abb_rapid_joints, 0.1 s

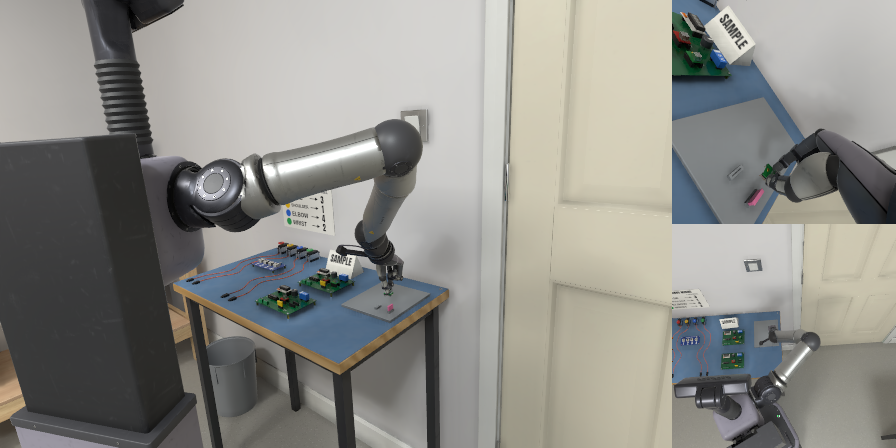R joints 145 70 -4 116 32 35 -85, 437 -353 63, 0 0 -100, 95 -31 1, 0, tips 13 30 104, 13 47 106, 5 38 53, -8 35 47. Torso joints 747. Base. Camera -525 -531 495, 92 29 -25, 28 -96 -7
MoveAbsJ [145.2,70.2,-4.3,116.2,31.8,34.6,-85.3], vmax, fine, tool0;
g_MoveTo 0.0;
Set_thumb [12.6,30.0,104.4];
Set_index [13.4,46.9,105.7];
Set_middle [5.4,37.9,52.9];
Set_ring [-8.2,35.3,47.1];
Set_torso [747.5];
Set_base [0.0,0.0,0.0];

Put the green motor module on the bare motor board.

MoveAbsJ [130.8,66.8,11.6,125.3,28.2,49.7,-72.6], vmax, fine, tool0;
Set_thumb [13.7,40.1,101.7];
Set_index [14.7,37.6,102.5];
Set_middle [5.4,38.0,52.7];
Set_ring [-8.2,35.4,47.0];
Set_base [0.0,0.1,0.0];
